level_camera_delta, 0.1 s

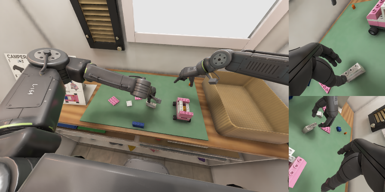R 213 374 387, 7 98 16, -94 1 35, 53, tips 12 -5 105, 12 84 105, 5 36 62, -8 33 55, -18 33 50. L 37 447 335, 0 100 0, -42 0 -91, 30, tips 12 -18 105, 20 -61 106, 5 -61 105, -9 -34 56, -18 -33 50. Base. Head 8 51. Camera 539, 0 78 62, 100 0 0

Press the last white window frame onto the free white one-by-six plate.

R544485513486496506499t500500500i500500500m500500500r499500499l500501499 L503505499500500500491t501496499i500503499m500503499r500500499l500500500 B500500500 E499500
